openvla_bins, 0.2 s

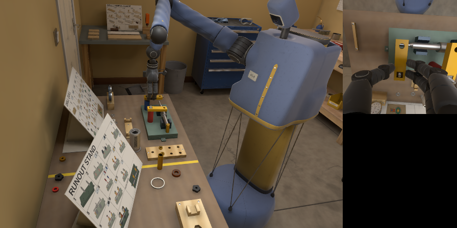R -123 -111 1497, -10 83 55, 23 56 -80, 25, tips 0 -23 176, 15 24 177, -15 24 177. Base. Camera 845, 8 -84 -53

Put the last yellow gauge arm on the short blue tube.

127 133 131 124 130 125 17 128 128 128 128 128 128 128 128 128 128 128 128
